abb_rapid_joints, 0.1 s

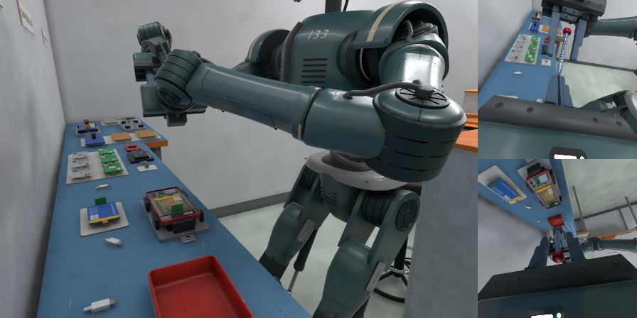R joints 58 40 -36 114 -83 81 -19, 428 -70 234, 9 75 -65, -99 13 1, 35. L joints 68 39 -66 102 -55 52 -53, 434 -18 203, -12 -92 -36, -99 13 0, 2. Torso joints 381. Base. Camera 592 629 290, -42 -86 -28, -90 44 -2
T_ROB_R: MoveAbsJ [58.4,40.4,-36.3,114.1,-83.2,81.4,-19.0], vmax, fine, tool0;
T_ROB_R: g_MoveTo 34.7;
T_ROB_L: MoveAbsJ [67.6,39.4,-65.7,102.3,-55.4,51.8,-52.7], vmax, fine, tool0;
T_ROB_L: g_MoveTo 1.7;
Set_torso [381.1];
Set_base [0.0,0.0,0.0];

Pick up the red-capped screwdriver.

T_ROB_R: MoveAbsJ [57.3,38.4,-38.5,114.3,-86.5,79.4,-18.4], vmax, fine, tool0;
T_ROB_L: MoveAbsJ [67.6,39.5,-65.7,102.3,-55.3,51.8,-52.7], vmax, fine, tool0;
T_ROB_L: g_MoveTo 0.3;
Set_base [-0.1,0.0,0.0];
